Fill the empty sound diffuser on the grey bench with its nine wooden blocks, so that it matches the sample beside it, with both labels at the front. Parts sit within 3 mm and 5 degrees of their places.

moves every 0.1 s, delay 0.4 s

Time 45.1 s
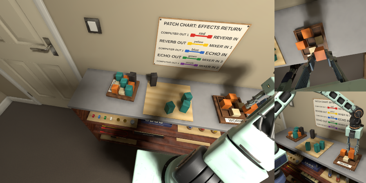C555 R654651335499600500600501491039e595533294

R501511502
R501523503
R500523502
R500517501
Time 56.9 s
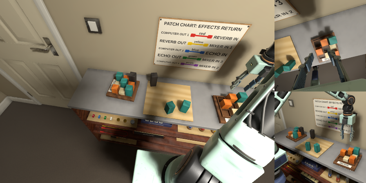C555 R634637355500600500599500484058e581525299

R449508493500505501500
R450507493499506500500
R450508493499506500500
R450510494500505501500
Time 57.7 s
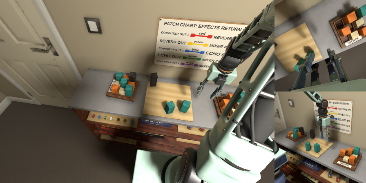C555 R592644348501600500594499467058e559513293

hold
R500500500
hold
R500502501
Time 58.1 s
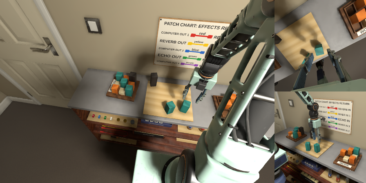C555 R573649345500600500592500461058e553511294

R501509501500499500500
R502517501
R502524501500499500500
R501526500
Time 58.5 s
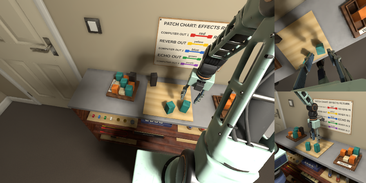C555 R572650345500600500592500460058e553512294

R500520500
R500512499
R500504500
hold
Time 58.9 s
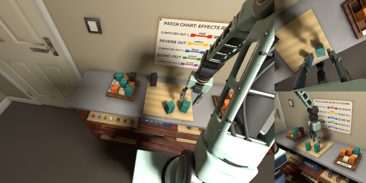C555 R572657346500600500592500462058e555515299

R500500500
R500500500500500500460
R500500500500500500460
R500500500500500500460
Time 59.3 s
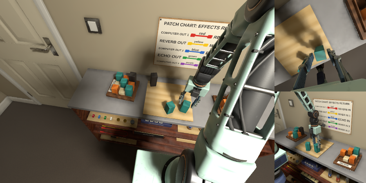C555 R572663345500600500592500462058e556518303

R500500500500500500460
R500500500500500500490
R500500500500500500490
R500500500500500500490
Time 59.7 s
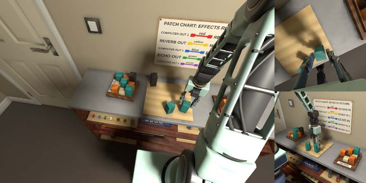C555 R572663346500600500592500462044e556518303

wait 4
R504490500
R510479500500499500500
R523473501500497500500
R536472501499496500500
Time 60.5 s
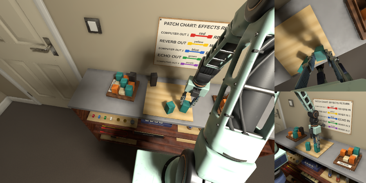C555 R572663346500600500592500462039e556518303

R545474501499495500500
R548479501500494500500
R549482502500493500500
R550484502500493499500
